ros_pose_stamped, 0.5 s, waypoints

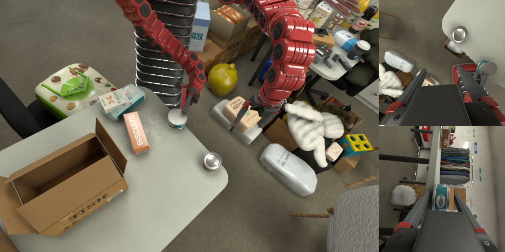R 484 154 762, 97 -26 0, 0 0 100, 64. L 606 375 948, 0 0 -100, 0 -100 0, 80. Camera 1006 83 1531, -52 11 -85, -5 99 16
right_pose: {position: {x: 0.4836, y: 0.1540, z: 0.7623}, orientation: {x: 0.561, y: 0.429, z: 0.432, w: 0.562}}
right_gripper: {position: 0.0638}
left_pose: {position: {x: 0.6060, y: 0.3748, z: 0.9475}, orientation: {x: 1.000, y: 0.000, z: -0.002, w: 0.001}}
left_gripper: {position: 0.0800}

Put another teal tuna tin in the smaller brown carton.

right_pose: {position: {x: 0.4833, y: 0.1548, z: 0.7621}, orientation: {x: 0.561, y: 0.429, z: 0.431, w: 0.562}}
right_gripper: {position: 0.0056}
left_pose: {position: {x: 0.6059, y: 0.3749, z: 0.9476}, orientation: {x: 1.000, y: 0.000, z: -0.001, w: 0.001}}
